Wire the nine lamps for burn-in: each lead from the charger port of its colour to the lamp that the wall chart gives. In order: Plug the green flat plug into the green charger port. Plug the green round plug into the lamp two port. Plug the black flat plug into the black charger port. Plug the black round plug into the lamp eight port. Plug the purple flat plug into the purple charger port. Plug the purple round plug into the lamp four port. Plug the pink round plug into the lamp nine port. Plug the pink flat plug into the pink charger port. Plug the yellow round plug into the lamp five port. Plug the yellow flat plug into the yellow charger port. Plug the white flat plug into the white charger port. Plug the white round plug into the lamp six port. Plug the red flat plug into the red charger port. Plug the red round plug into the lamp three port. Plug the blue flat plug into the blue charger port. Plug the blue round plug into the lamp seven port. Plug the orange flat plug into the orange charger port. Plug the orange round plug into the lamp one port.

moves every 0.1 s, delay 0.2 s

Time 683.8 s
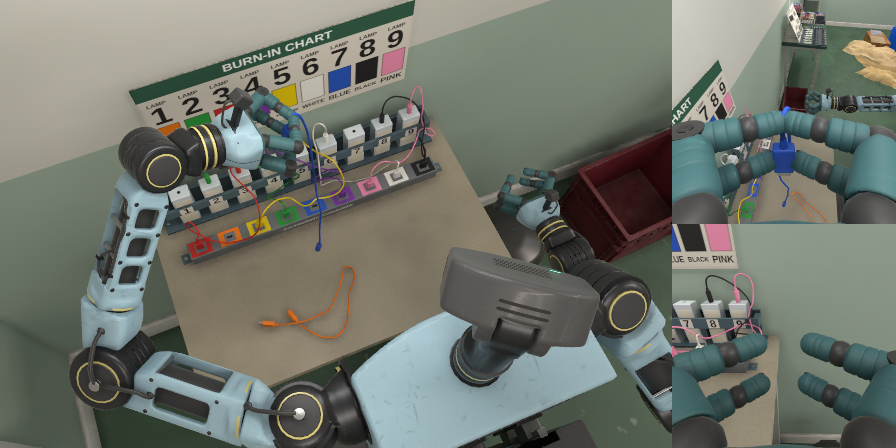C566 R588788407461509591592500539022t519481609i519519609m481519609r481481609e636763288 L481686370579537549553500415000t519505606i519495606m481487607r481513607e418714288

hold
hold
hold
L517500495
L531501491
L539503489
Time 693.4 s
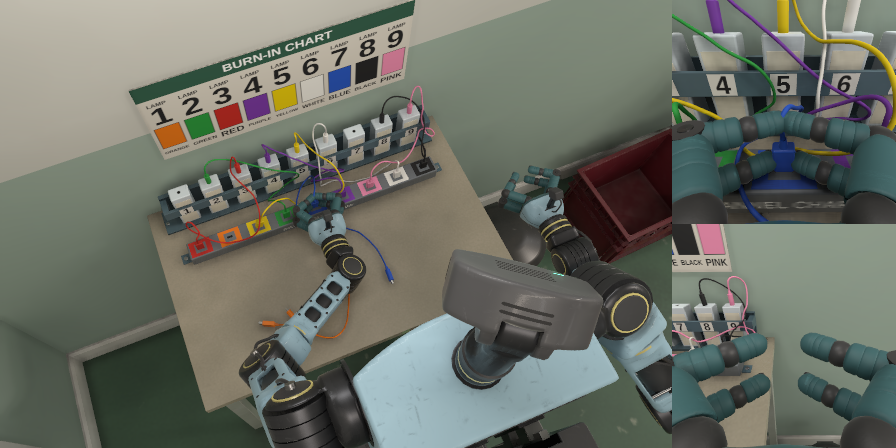C566 R590788408462509592592500538022t519481609i519519609m481519609r481481609e635764288 L478816408462510592592501538000t519505606i519495607m481487607r481513607e465777298

hold
hold
R499499500496499500500 L500503499t500490491i500516484m500519483r500481483
R499497499490498500500 L502500499t500499497i500505494m500511492r500490492
R495497498480496500500e523483510 L502500498t500510502i500492501m500499500r500501500
R490500496471493500500e534475522 L503500496t500514503i500486503m500494502r500506502
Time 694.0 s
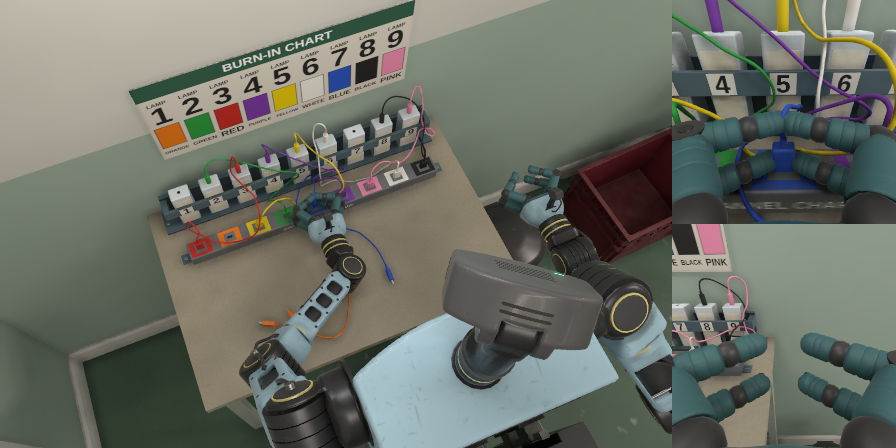C566 R590788408462509592592501538022t519481609i519519609m481519609r481481609e635764288 L478817408462510592592502538000t519505606i519495607m481487607r481513607e465777298

R482504494463490500500e545466543 L504499493t500514503i500485503m500494501r500507502
R474509490457487500500 L504497489t500507502m500495501r500506502
R465514486455484499500 L503491481t500502500i500496500r500502500
R458519482455481498500 L499485473501499500500m500499500
R452521478459481496500e518450599 L487478462t500499500i500501500m500501500r500499500e470500468
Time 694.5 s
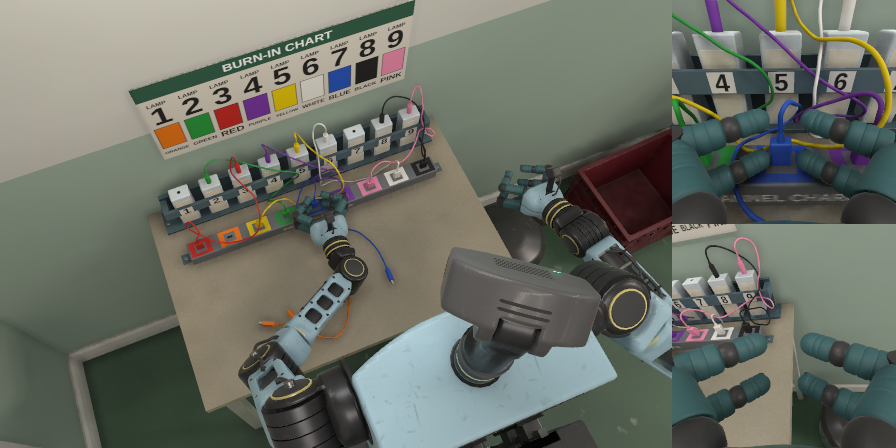C566 R585789407453543577588518544022t519481609i519519609m481519609r481481609e649754299 L479816407462511592593502538023t519520609i519481609m481481609r481519609e465777297

R450522475464482495500e503448602 L474475454502498500500e461495461
R459520476472487493500e492469578 L466475454e458490460
R468518479479490492500e484502546 L463478458503498500500e461487463
R471516479484493492500 L461481461
R461518472485493490500 L456481459
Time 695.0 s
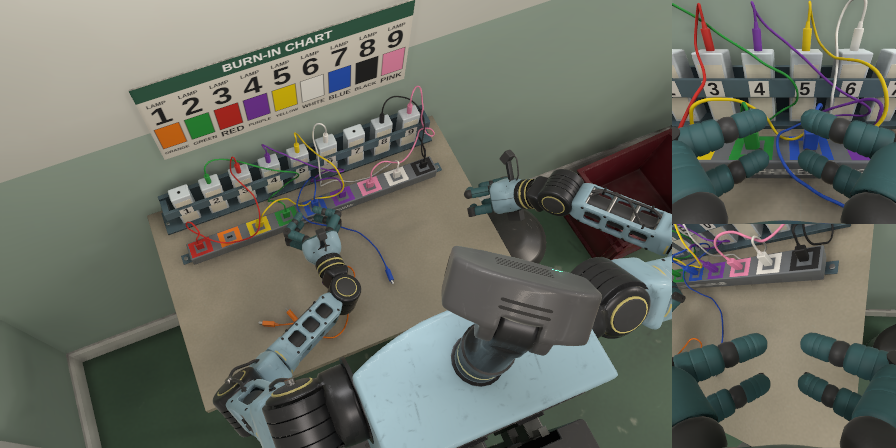C566 R565799397442576529578540548022t519481609i519519609m481519609r481481609e656736337 L474809392461510592592501539022t519519609i519480609m481480609r481519609e453777284

R450520464485494486500 L450480454502499500500
R441521458487497481500 L445480450
R439521454490500478500 L443480448
R439521451493503475500 L444480446e461444459
R443521451495506473500 L446480445501500500500
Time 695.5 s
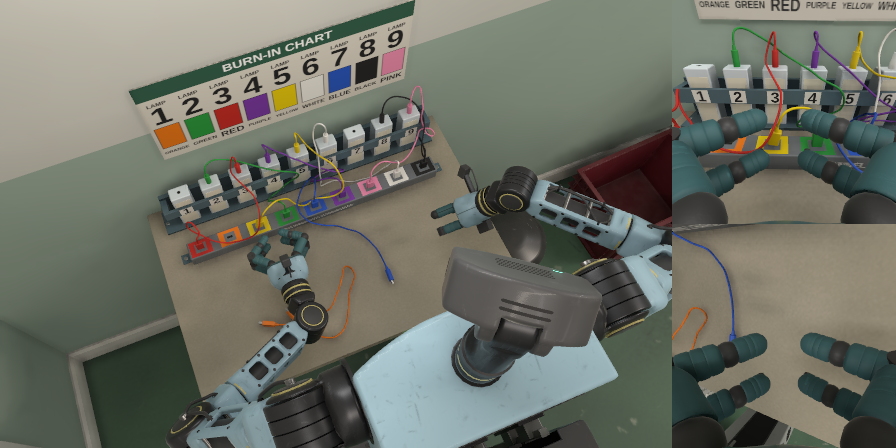C566 R550808385455589506581538545022t519481609i519519609m481519609r481481609e642756345 L456801375460509591592500540022t519519609i519481609m481481609r481519609e437767267

R450520454497508473500 L448480444501501501500
R458519461498508475500 L450481445
R471518471499507482500 L455481449500501501500
R482516482500504489500 L462483456
R492511490500502495500 L472486467
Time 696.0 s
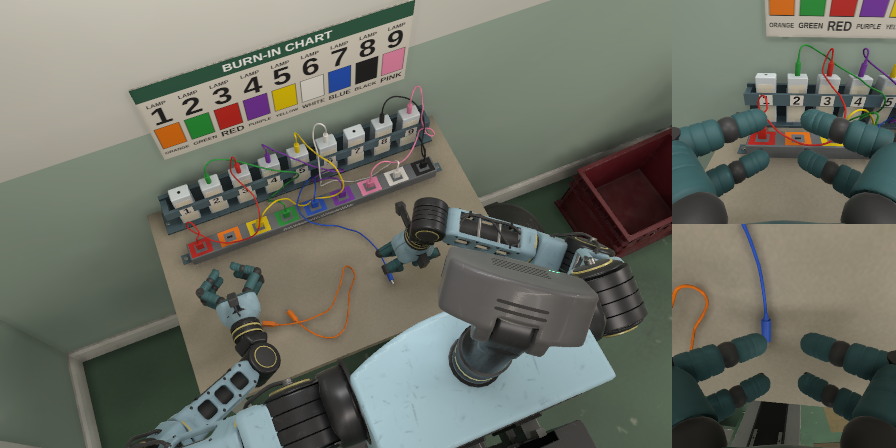C566 R528817366490599500593509536022t519481609i519519609m481519609r481481609e608774350 L434793353461509592592500539022t519519609i519481609m481481609r481519609e423742251

L481490478
L489494487500500500500
R501500500500500500500
hold
hold
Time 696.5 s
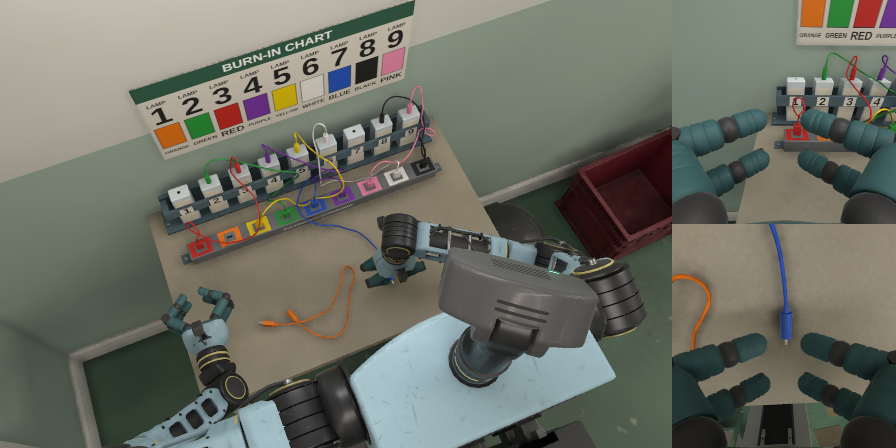C566 R523822362500600500594500533022t519481609i519519609m481519609r481481609e598776349 L422788340462509592592500538022t519519609i519481609m481481609r481519609e420724247

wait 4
L501499499
hold
hold
R500503503t500501499i500498499m500498499r500502499
R499508508t500503498i500495497m500495497r500505498
R498515513t500501499i500498499m500498499r500502499
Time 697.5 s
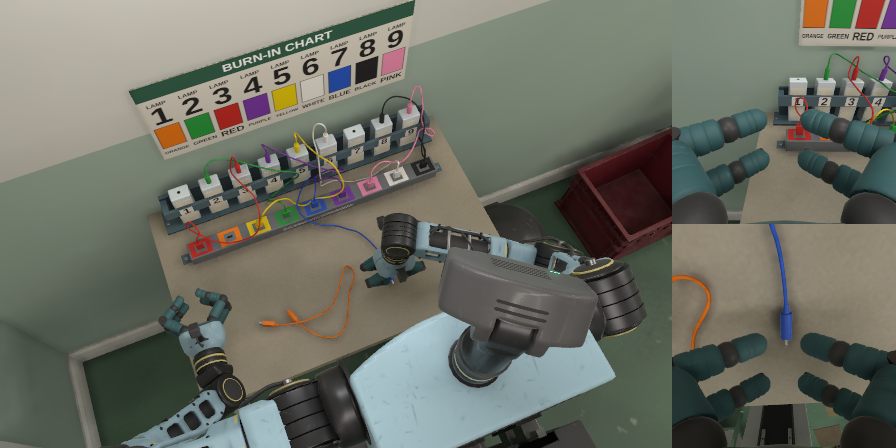C566 R523822362500600500594500533022t519481609i519519609m481519609r481481609e598776349 L421788339462509592592500538022t519519609i519481609m481481609r481519609e420723247

R497520516t500503499i500495498m500496498r500504498
R498524515t500500501i500499500m500500501r500501500e496499504
R498524512t500502500i500496499m500496499r500504499
R500522508t500500501i500502502m500502502r500498502
R500518504
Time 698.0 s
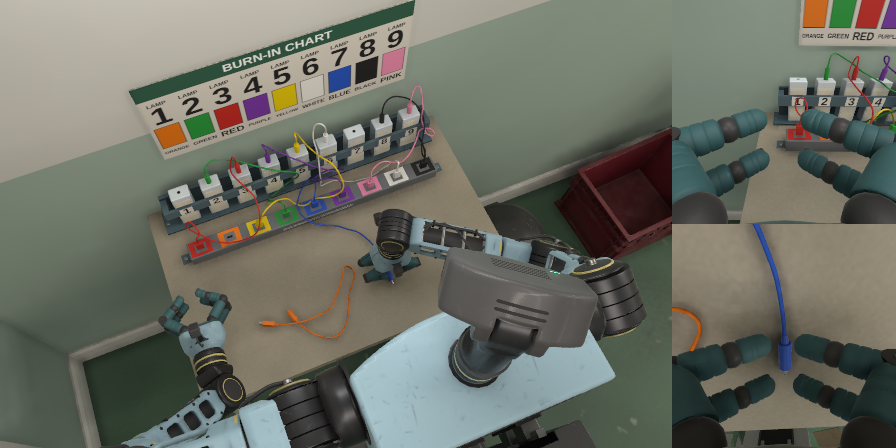C566 R522829367501600500594500533015t519483608i519515607m481515608r481485607e597776350 L421788339462509592592500538022t519519609i519481609m481481609r481519609e420723247

R501513501
R501508500
hold
Rt500499501 L501499500
R501505499
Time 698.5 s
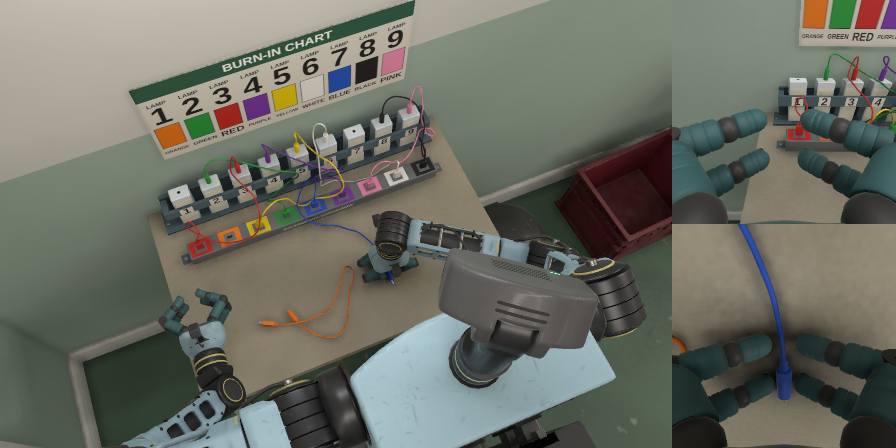C566 R522834369500600500594500533016t519484608i519516608m481516608r481484608e596776350 L421788339462509592592500538022t519519609i519481609m481481609r481519609e420723247

Ri500501501
Rm500501502r500498502
hold
Rt500504501i500496501m500496501r500504501
hold
Rt500504501i500496501m500496501
Rt500504501i500496501m500496501r500504501
Rt500504501i500496501m500501501r500499501
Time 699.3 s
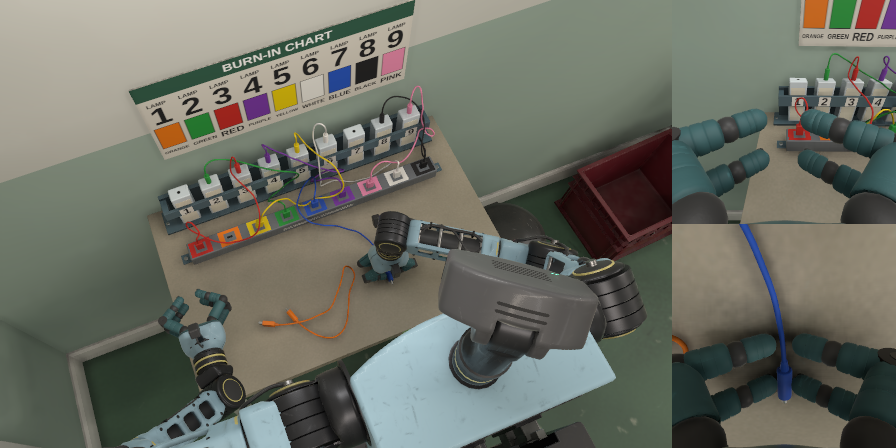C566 R521834369500600500594500533009t519488608i519513608m481513608r481487608e596776350 L421788339462509592592500538022t519519609i519481609m481481609r481519609e420723247

Rt500504501i500496501m500502501
Rt500504501i500496501
Rt500504501i500496501
Rt500500501i500500501m500500501
R503505500t500502499i500497498m500496499r500503499
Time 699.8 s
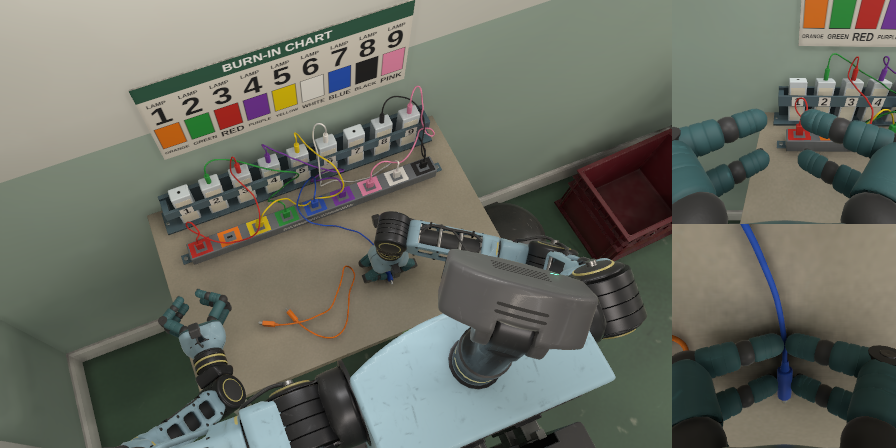C566 R521834369500600501594500533000t519493609i519509609m481513608r481487608e596776350 L421788339462509592592500538022t519519609i519481609m481481609r481519609e420723247

Rt500504497i500493496m500493497r500507497
Rt500505496i500492494m500492495r500508495
R502502500i500492495m500493496
R502498500r500507496
R502491500
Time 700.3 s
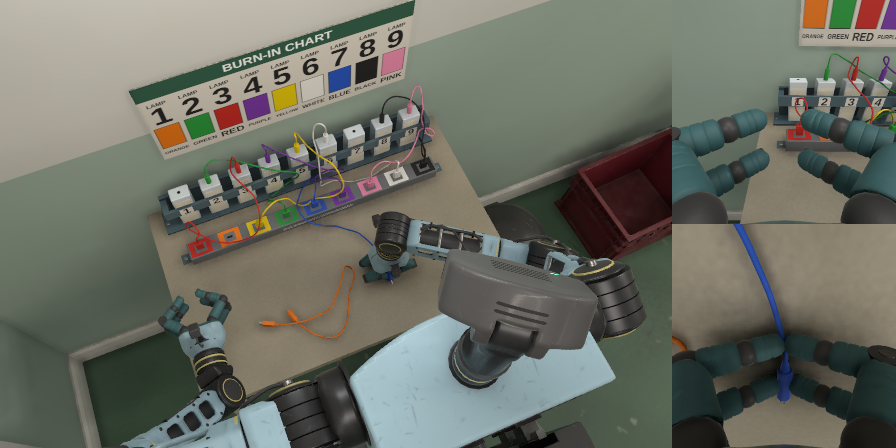C566 R521834369500600501594500533000t519493608i519508608m481511607r481489607e596776350 L421788339462509592592500538022t519519609i519481609m481481609r481519609e420723247

R502484499 L501499500
R502482499
R501487499
hold
hold
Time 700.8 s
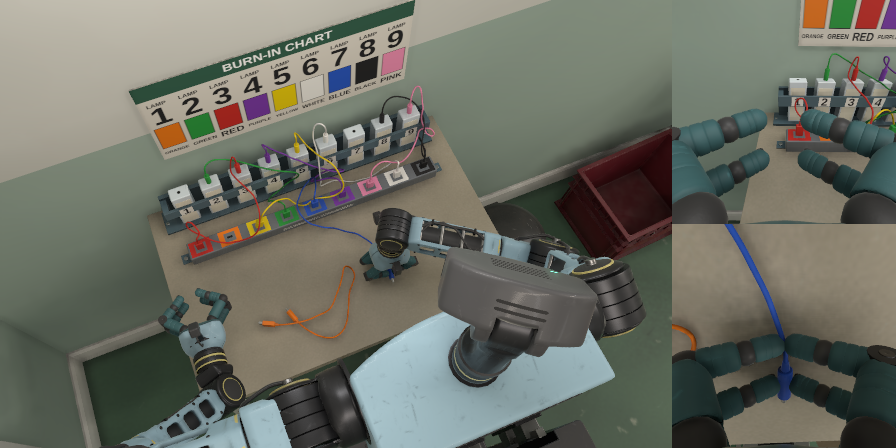C566 R522830369500600500594500533000t519493608i519508608m481511608r481489608e596776350 L421788339462509592592500538022t519519609i519481609m481481609r481519609e420723247

hold
hold
R501490500
R502479500501499500500
R503462504507495503500e508493510
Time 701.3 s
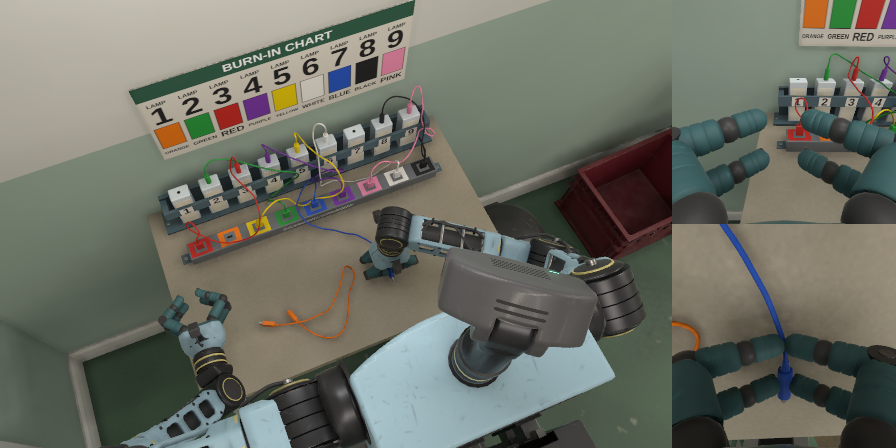C566 R522829369500600500594500533000t519493608i519508608m481511608r481489608e596776350 L421788339462509592592500538022t519519609i519481609m481481609r481519609e420723247

R504450507514489506500e516489514
R507444513522481510500
R510443518528475514500
R512448524531471518500
R513454527531470522500
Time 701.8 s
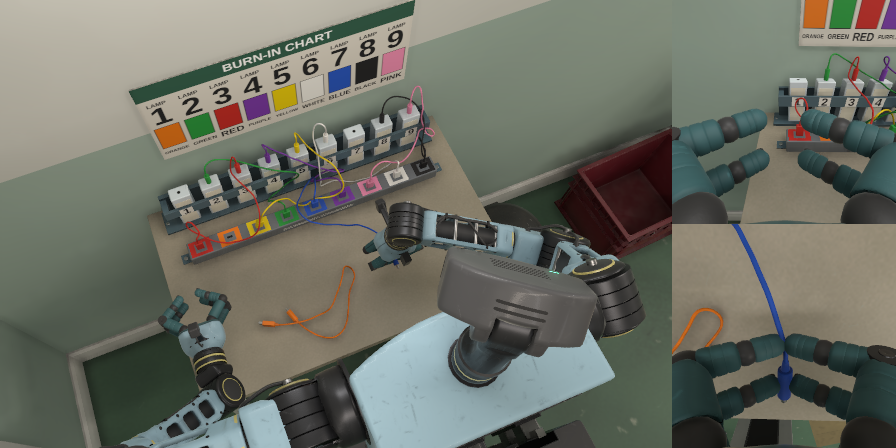C566 R523812372491598516589500545000t519493608i519508608m481511608r481489608e601773354 L421788339462509592592500538022t519519609i519481609m481481609r481519609e420723247

R512461530528470523500
R511466530524471523500e570458497
R509469531521473523500
R508472531518475523500
R507474533516477524500
